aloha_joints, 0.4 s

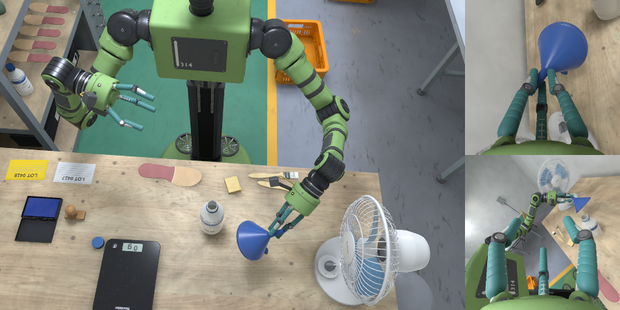R joints 35 29 13 136 -79 86 7, 375 -104 422, 28 94 -18, 93 -31 -20, 76. L joints 27 46 -12 102 74 -66 121, 582 243 190, 61 -54 -58, -79 -37 -48, 20. Torso joints 834. Camera 891 82 1202, -47 3 -88, -5 100 6
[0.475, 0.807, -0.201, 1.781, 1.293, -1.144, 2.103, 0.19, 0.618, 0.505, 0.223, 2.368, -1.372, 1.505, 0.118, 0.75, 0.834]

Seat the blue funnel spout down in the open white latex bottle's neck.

[0.339, 0.751, -0.037, 1.839, 1.478, -1.050, 2.173, 0.00, 0.575, 0.424, 0.068, 2.372, -1.578, 1.455, -0.025, 0.68, 0.835]
